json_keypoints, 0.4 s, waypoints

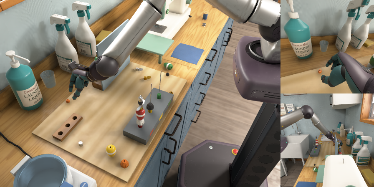R 745 159 934, 38 32 -87, 64 -77 0, 19, tips 15 23 125, 15 70 126, 6 44 74, -10 41 66, -21 39 60. Base. Camera 338 780 1608, 15 -70 -70, -98 -22 0
{"arm": {"points": [698.5, 120.2, 1037.6, 732.1, 173.5, 933.7, 757.0, 143.8, 933.8], "thumb": [15.1, 23.1, 124.5], "index": [15.4, 70.2, 125.9], "middle": [6.5, 43.6, 73.9], "ring": [-10.0, 40.6, 66.0], "little": [-21.1, 39.4, 59.7]}, "base": [0.0, 0.0, 0.000]}

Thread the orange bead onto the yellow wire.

{"arm": {"points": [704.8, 124.3, 1031.0, 741.5, 174.1, 927.1, 760.6, 151.3, 927.2], "thumb": [15.1, 30.1, 123.5], "index": [15.4, 62.2, 123.9], "middle": [6.5, 43.6, 71.9], "ring": [-10.0, 40.6, 64.0], "little": [-21.1, 39.4, 57.7]}, "base": [-0.4, 0.4, 0.000]}
